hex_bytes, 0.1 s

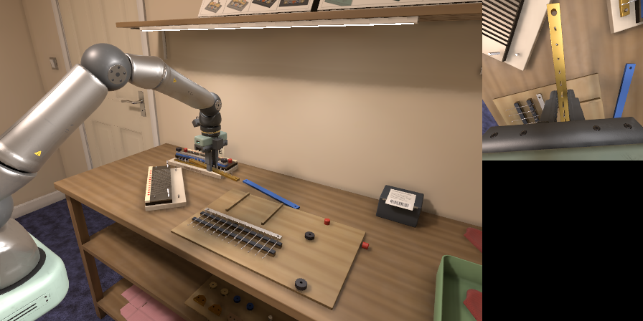R -101 410 935, 0 100 0, 69 0 72, 16. Base. Camera 1343, 0 38 92, 100 0 0

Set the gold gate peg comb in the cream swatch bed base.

9367F97E77F9809852FFF800800800
